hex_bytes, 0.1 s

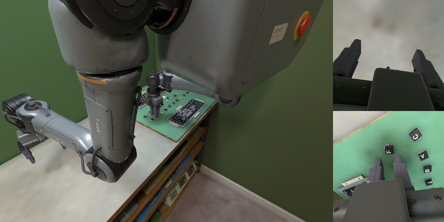R -62 552 739, 0 100 0, -61 0 79, 22. L -453 502 430, 0 100 0, 76 0 65, 94. Base. Camera 606, 0 58 81, 100 0 0

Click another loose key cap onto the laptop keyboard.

82C8088107FD7FF837C48800800800800800800000800800800
